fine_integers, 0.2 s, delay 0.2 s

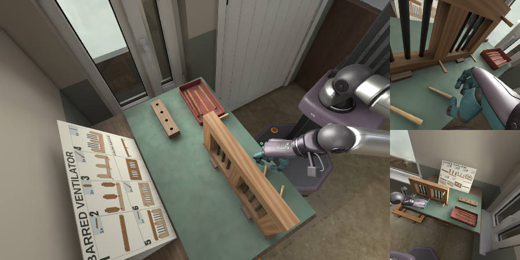R 485 -31 45, 16 6 -99, 36 -93 0, 10, tips 18 29 107, 18 65 107, 6 43 74, -10 40 66, -21 39 59. Base. Camera 812 0 707, -33 -42 -85, -72 69 -6
48484,-3150,4453,-30472,-5753,-2655,1045,1800,2869,10677,1796,6483,10725,644,4345,7397,-962,4036,6554,-2119,3927,5920,0,0,0

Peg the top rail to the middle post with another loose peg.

48430,-3170,1905,-30382,-6150,-2629,1041,1797,2880,10675,1795,6481,10719,643,4379,7378,-966,4018,6513,-2095,3939,5923,-17,5,0
